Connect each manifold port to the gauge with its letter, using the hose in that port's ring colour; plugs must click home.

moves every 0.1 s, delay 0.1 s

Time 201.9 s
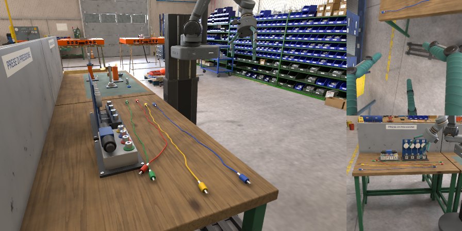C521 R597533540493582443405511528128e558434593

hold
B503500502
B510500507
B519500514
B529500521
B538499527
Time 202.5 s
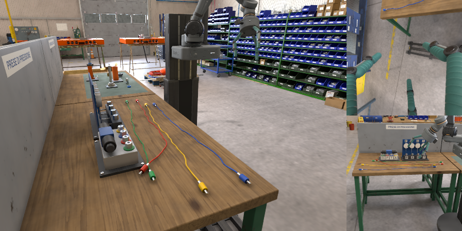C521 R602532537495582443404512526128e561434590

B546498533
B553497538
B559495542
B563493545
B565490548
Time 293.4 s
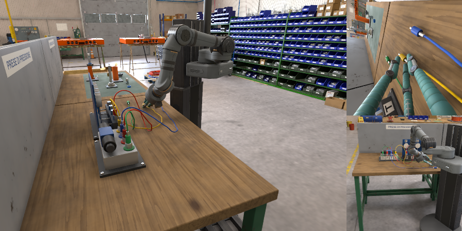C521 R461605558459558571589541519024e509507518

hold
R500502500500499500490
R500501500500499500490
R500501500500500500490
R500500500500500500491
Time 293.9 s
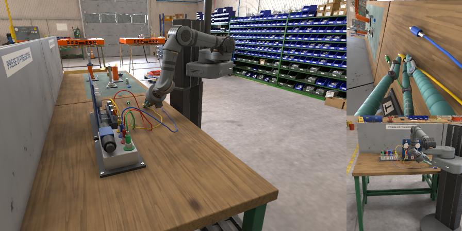C521 R461605558458557570589541520014e510508518

R500500500500500500500
R500498500499500500494
R500492500498501500494
R500485499495502500500
R498476496490505499500
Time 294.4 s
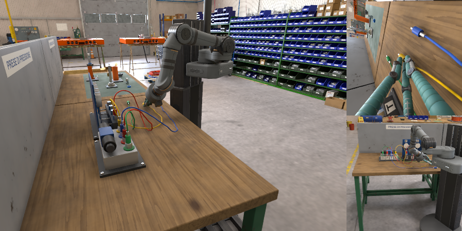C521 R461603558459559569589542518011e510506519

R496469493486507499500
R492465488484508498500
R489464481483508498500
R487467475482508499500
R485470472482508499500
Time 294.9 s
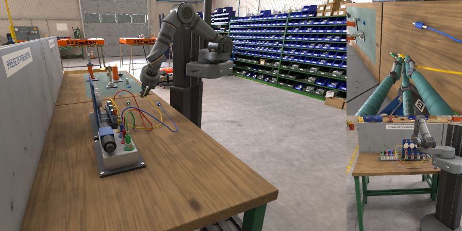C521 R458586551468577555591541495011e512484527

R484474470482508499500
R483477467481507499500
R483480465481507499500
R483482464481508499500
R482484463482508499500
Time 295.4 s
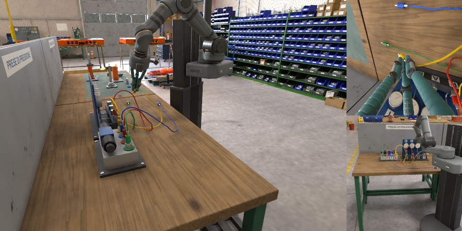C521 R450573534476592531589533469011e511472533

R482485463482508499500
R483487464481507499500
R484489465480507499500
R484492467481508499500
R485495469481508499500
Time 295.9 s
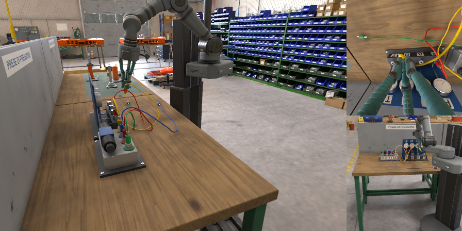C521 R441566515481598502584517448011e505471536

R486499470481507499500
R487503473481508499500
R488508476481508499500
R489512480481508499500
R491516486481508499500
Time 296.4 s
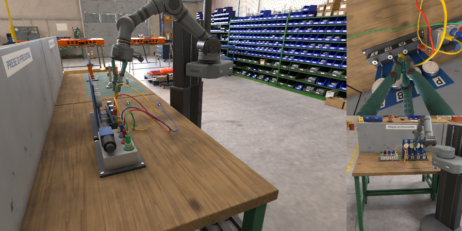C521 R435567500482594472575495434011e499474539

R493517492481508499500
R496515496483507499500
R498511499487506500500
R499506500491504500500
R500502500495502500500
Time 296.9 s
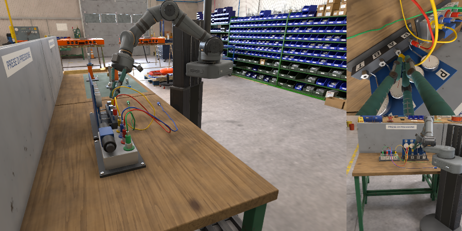C521 R432574497479583449566474430011e496480545

hold
hold
hold
hold
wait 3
R500503500499500499500
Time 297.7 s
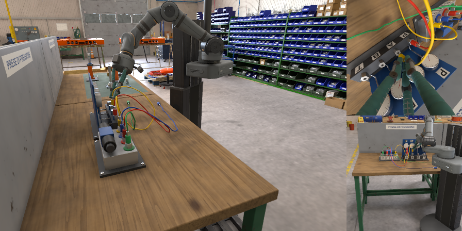C521 R432574497478582447566472430011e496481546

R500505499498500498500
R499505499
R498504499
R498504498
R498505498
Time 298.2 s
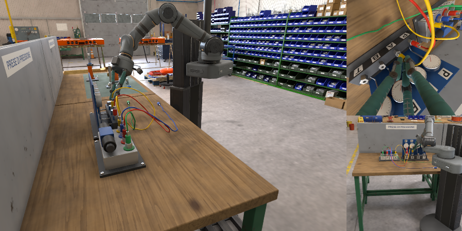C521 R432577497480581445565469431011e494483546

R499505500
R500505501
R501506501
R501508500
R501508500501500499500
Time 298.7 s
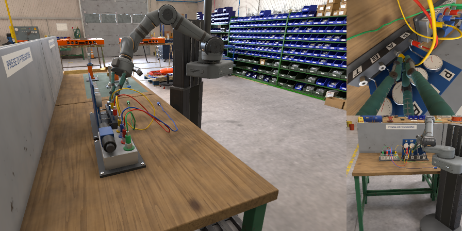C521 R431578496479581445565469431011e493484546

hold
hold
R501507500
R501509500
R501514500
R501518500
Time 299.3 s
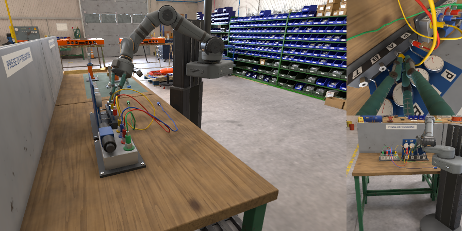C521 R431579496479580444565469431011e493485546

R501520500
R501520500
R502518500
R502517500
R502512500
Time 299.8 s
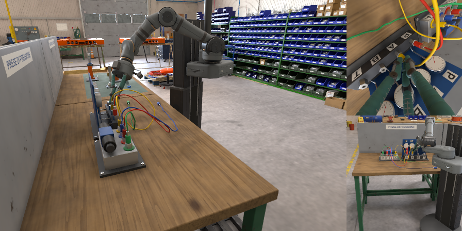C521 R431581496478579443566468431011e493487546

R502507500
R501501500
R501497500
R501496500
hold
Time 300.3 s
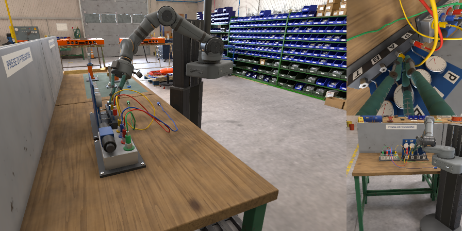C521 R431581496480581445565470430011e493486546

hold
R501496500500500500515
hold
hold
hold
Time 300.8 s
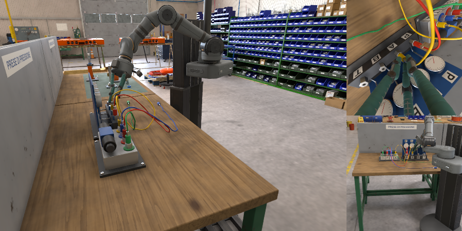C521 R431579496480582446565470430021e493485545

hold
hold
R501498502500500500510
R502494504501500500500
R504490506504499500500
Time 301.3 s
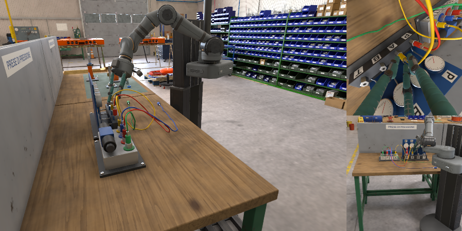C521 R431579497480582446565470430031e493485546

R505487508508497499500
R506485511513495499500
R507485514517494499500
R510487517518494499500
R511489520518494499500
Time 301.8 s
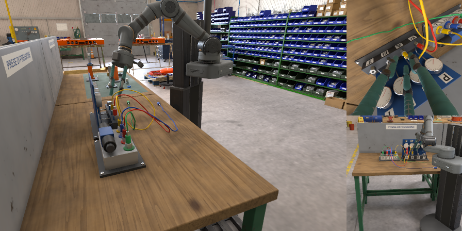C521 R435572503484591463570484430036e496476544

R510493524519494498500
R508496527519494498500
R506500529519494499500
R505503531519494499500
R504506533519494499500
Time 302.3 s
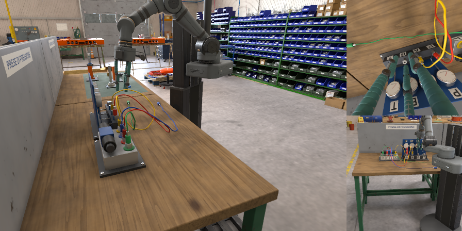C521 R439569517487599494577506437036e499472540

R502507533519494499500
R501509532519494499500
R500510531520494499500
R500511531520494498500
R499512530519494498500
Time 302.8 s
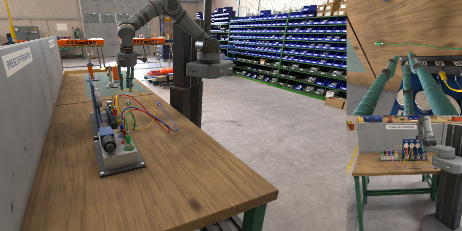C521 R440573534487596526584524451036e497475536

R498515530519494499500
R498516529519494499500
R499518527519494499500
R499521525519494499500
R499524522518494499500
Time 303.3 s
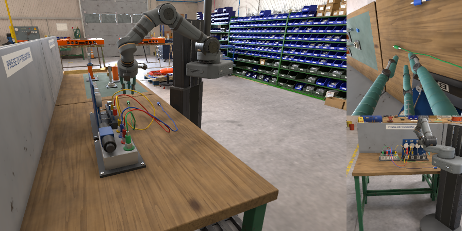C521 R438581549485582556589536471036e492485530

R499526519518494500500
R499527515517494500500
R500526509515495499500
R500521505512496499500
R500515502507497500500
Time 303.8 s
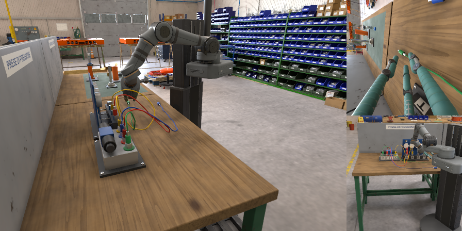C521 R438595557479562576591541492036e487503522

R500508501503499500500
R500503500501500500500
R500501500
hold
hold
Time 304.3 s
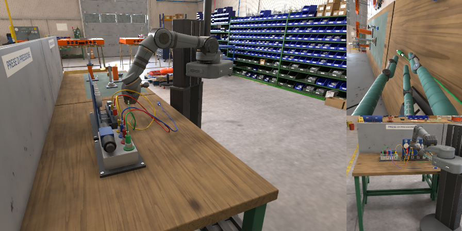C521 R437598558478558579591541496036e486510520

hold
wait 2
R496502510500500500488
R492504520
R489506526
R489508525500499500500
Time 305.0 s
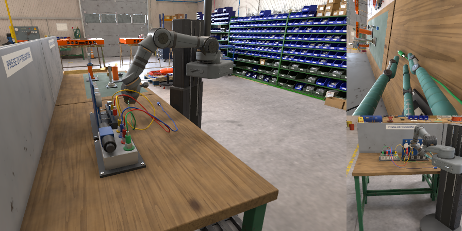C521 R436599562478558579591541495028e484510523

R492510520
R494511513
R497511506
R499509502
R500505500
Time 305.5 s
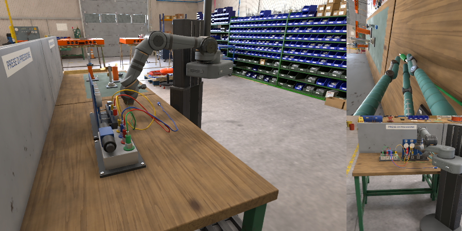C521 R432604571478558579591541496024e480514528

hold
hold
R500502500500500499490
R500501500500500499490
R500501500500500500490
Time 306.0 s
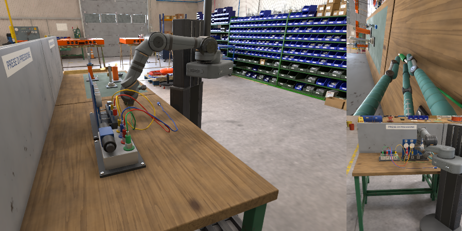C521 R432605571477557579591541496023e480515528

R500500500500500500491
hold
R500499500500500500494
R500493500498500501494
R500485500494501500494
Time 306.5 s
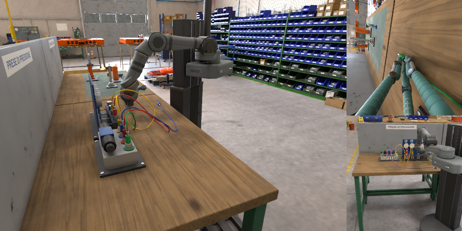C521 R432605571478557579591541496011e479515528

R500476499489503500500
R500470497485504500500
R499465494482505500500
R499463490481505500500
R499463485481506499500
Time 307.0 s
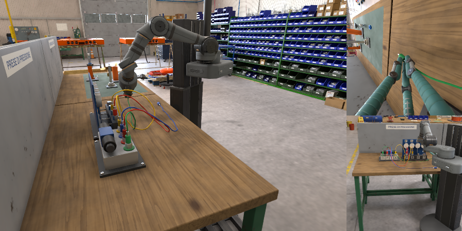C521 R432592569481573565591539483011e483494535

R499466480481506499500
R498470475481505500500
R497474472481505500500
R497477468481505499500
R496481466480505499500
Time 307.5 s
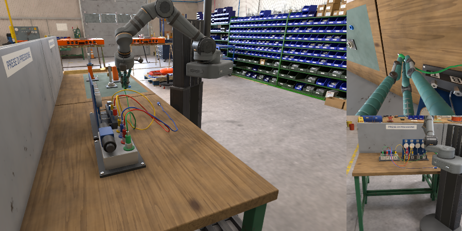C521 R431574558486591538588529463011e490476544

R496485464480505500500
R497487463480505500500
R497489462480505500500
R495491461480505500500
R494494461480505500500
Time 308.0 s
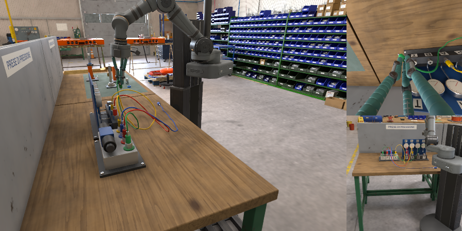C521 R430566539488599505584513447011e491470549

R495498460480505500500
R494505461480505500500
R493512463480504500500
R493519472479504500500
R494523482480505500500
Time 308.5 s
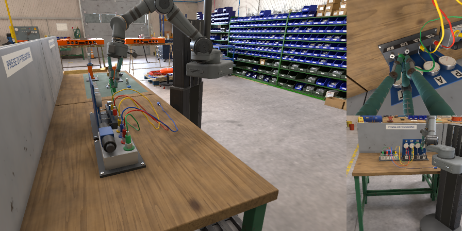C521 R427566519487595471579492439011e489472551

R496520492482505500500
R498515497485504500500
R499508499490502500500
R500503499494501500500
hold
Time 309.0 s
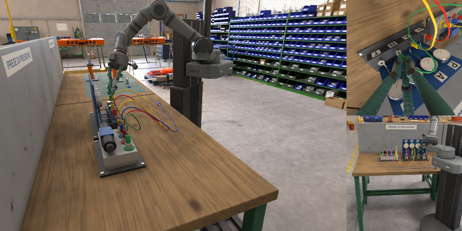C521 R424574514485583446574474438011e484479557

hold
hold
hold
hold
hold
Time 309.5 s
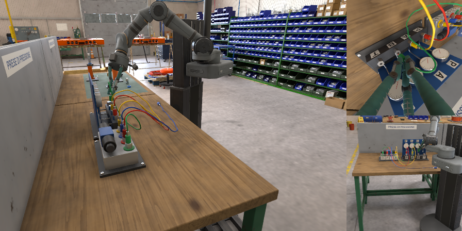C521 R425574514485582444574472439011e483479557

hold
hold
hold
hold
R500502500500500499500
R499504499499500498500
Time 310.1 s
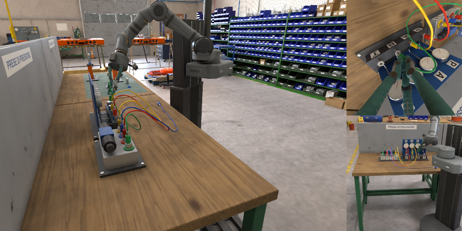C521 R425574514485582444574472439011e483479557

R498505498499500498500
R497504498
R498504498
R499504499
R500505499
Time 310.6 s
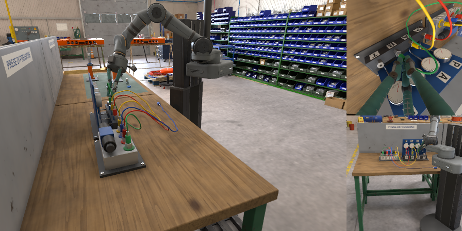C521 R424577513487582444573470439011e481482557

R500505500
R501506500
R501507500
R501507500
hold
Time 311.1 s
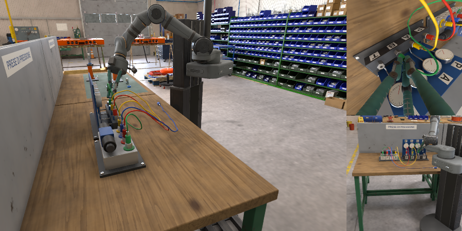C521 R424579513486581443573470439011e480483557

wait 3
R500506500
R500509500
R501513500
R501517500
R501519500
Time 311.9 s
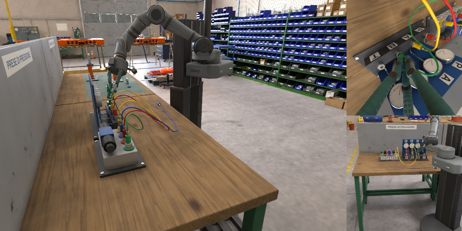C521 R424580513486580442573469439011e480484558

R501517500
R501518500
R501517500
R501511500
R501505500
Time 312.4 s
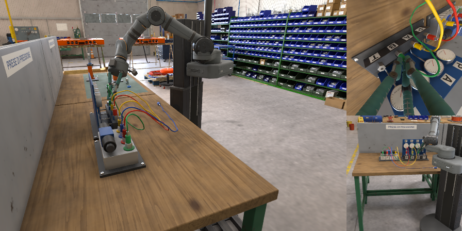C521 R423581513485579441574469440011e479485558

R501500500
R501496500502500499500
hold
R501495501
hold
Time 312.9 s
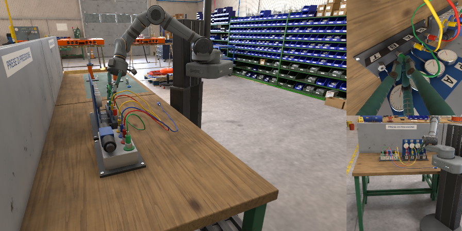C521 R423581513486582444573470439011e480484557

hold
R501496501499500500515
hold
hold
hold
hold
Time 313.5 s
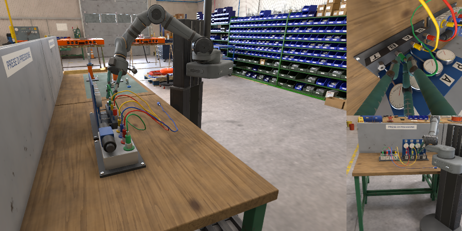C521 R424580513486581444573470439025e480483557

hold
R500497502501500500510
R501493504
R503489507504499500500
R506486511508497500500
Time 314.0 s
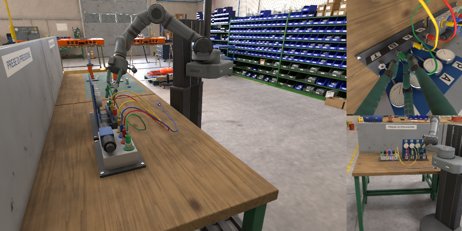C521 R424578514486582444573471439030e481482557

R509484512513496500500
R512484514517495500500
R516486515518494501500
R521490516518494501500
R525495516519495500500
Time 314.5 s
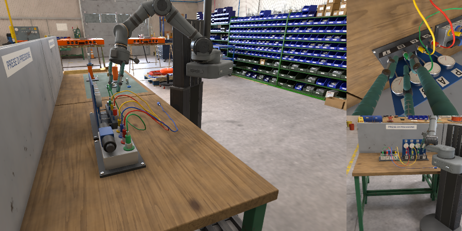C521 R429570521488593464578486439036e488473554

R528498517520495500500
R530501517519494500500
R532503518519494500500
R533505518519495500500
R533506517520495500500
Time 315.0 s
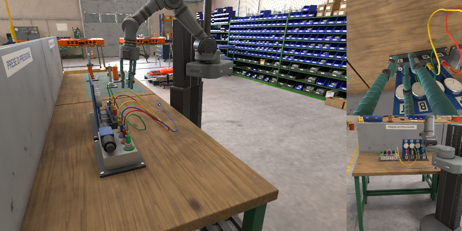C521 R444569531489599496584507446036e501466547

R534508517520494500500
R533509517519494500500
R533510517519495500500
R533512516520495500500
R533514516520495500500
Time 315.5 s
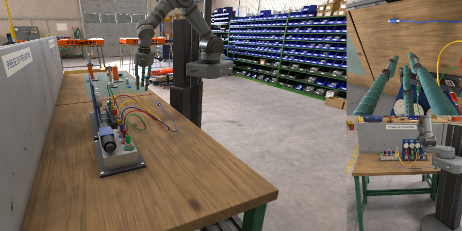C521 R461573540486595528588525460036e513466538

R532515516519495501500
R531517516519495501500
R530519514519494500500
R528523512519494500500
R526527511519495501500
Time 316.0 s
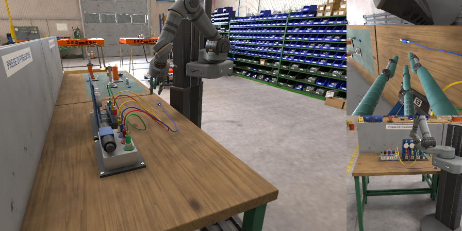C521 R477582549480580557591537480036e519474526

R520528509517495501500
R513527506515495500500
R508523503511497500500
R504516501507498500500
R501509500
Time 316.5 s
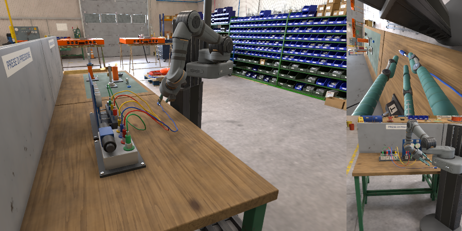C521 R487596553473559576591541500036e518496510

hold
hold
R501500500500500500500
R501500500
R500500500
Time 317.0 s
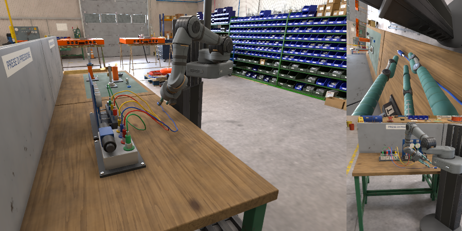C521 R487598553473557577591541502036e518499508

hold
hold
R495502509500500499488
R491504518
R488506523
R488507522500499500500
